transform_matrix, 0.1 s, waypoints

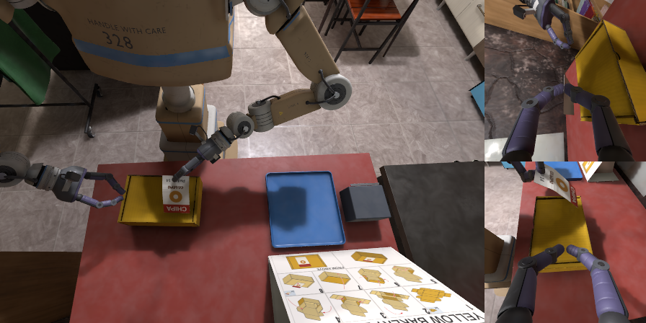R 423 -102 145, 7 75 -66, 100 -9 1, 2, tips 0 -10 146, 0 9 147. L 378 64 175, 62 -74 -25, -38 0 -92, 0, tips 0 4 144, 0 -7 145. Base. Camera 574 223 800, -37 4 -93, -1 100 5
right matrix: 0.056 0.996 0.073 0.423 0.653 -0.092 0.752 -0.102 0.755 0.006 -0.655 0.145; gripper: 0.002; thumb: 0.000 -0.010 0.146; index: 0.000 0.009 0.147
left matrix: -0.685 -0.384 0.619 0.378 -0.669 -0.005 -0.743 0.064 0.288 -0.924 -0.253 0.175; gripper: 0.000; thumb: 0.000 0.004 0.144; index: 0.000 -0.007 0.145
base: 0.000 0.000 0.000

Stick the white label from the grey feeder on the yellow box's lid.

right matrix: 0.067 0.994 0.090 0.438 0.672 -0.112 0.732 -0.078 0.737 0.011 -0.675 0.145; index: 0.000 0.010 0.147
left matrix: -0.694 -0.336 0.637 0.380 -0.675 -0.005 -0.738 0.024 0.251 -0.942 -0.223 0.169; thumb: 0.000 -0.016 0.132; index: 0.000 0.025 0.124
base: 0.000 -0.001 0.000
